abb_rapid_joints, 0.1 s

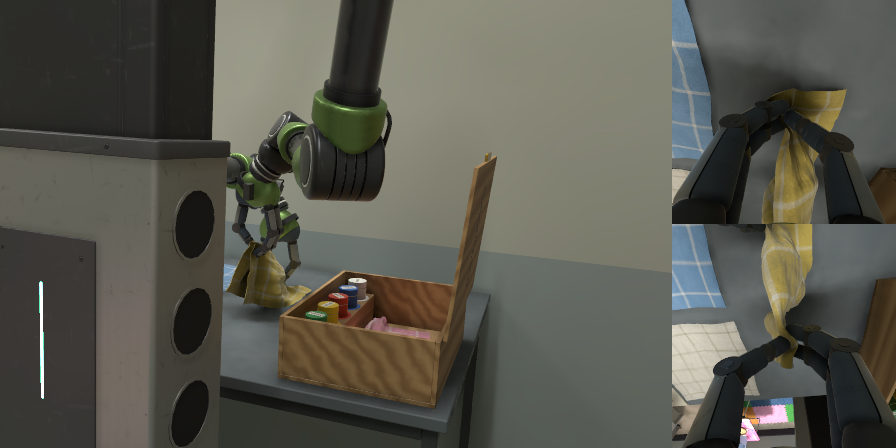R joints -36 12 89 32 -75 124, 486 121 929, 0 1 -100, 0 -100 -1, 0, tips 0 -2 140, 12 9 145, -12 10 145. L joints -1 23 57 41 -79 86, 625 138 833, -1 0 -100, 4 -100 0, 0, tips 0 7 146, 12 -3 146, -12 -4 147. Torso joints 753. Base. Camera -559 -438 1200, 92 35 -18, 36 -93 5
T_ROB_R: MoveAbsJ [-35.9,12.0,88.6,31.9,-75.4,124.1], vmax, fine, tool0;
T_ROB_R: g_MoveTo 0.0;
T_ROB_R: Set_thumb [0.0,-1.6,140.1];
T_ROB_R: Set_index [11.5,9.4,144.5];
T_ROB_R: Set_middle [-11.5,9.6,144.6];
T_ROB_L: MoveAbsJ [-1.5,23.0,57.4,40.6,-79.4,85.5], vmax, fine, tool0;
T_ROB_L: g_MoveTo 0.0;
T_ROB_L: Set_thumb [0.0,7.3,145.5];
T_ROB_L: Set_index [11.5,-3.4,146.3];
T_ROB_L: Set_middle [-11.5,-3.9,147.2];
Set_torso [752.8];
Set_base [0.0,0.0,0.0];

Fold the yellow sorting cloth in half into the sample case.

T_ROB_R: Set_thumb [0.0,10.9,132.8];
T_ROB_R: Set_index [11.5,-4.3,138.3];
T_ROB_R: Set_middle [-11.5,-3.8,138.6];
T_ROB_L: MoveAbsJ [-1.5,23.0,57.4,40.6,-79.3,85.4], vmax, fine, tool0;
T_ROB_L: g_MoveTo 25.5;
T_ROB_L: Set_thumb [0.0,27.9,145.8];
T_ROB_L: Set_index [11.5,-22.5,146.7];
T_ROB_L: Set_middle [-11.5,-22.5,147.1];
Set_base [0.1,-0.1,0.0];
